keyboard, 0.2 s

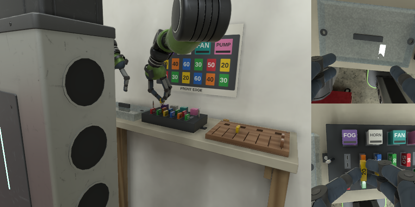R 28 162 852, 25 96 14, 86 -15 -49, 2, tips 0 -9 143, 12 11 146, -12 8 146. L -177 132 944, 1 100 4, 84 1 -55, 80, tips 0 50 145, 12 -48 147, -12 -48 147. Base. Camera 1118, 0 22 98, 100 -1 0

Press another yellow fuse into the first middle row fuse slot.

R> a10 f16 w9 x2 thumb 0 -1 2 middle 0 -2 -1
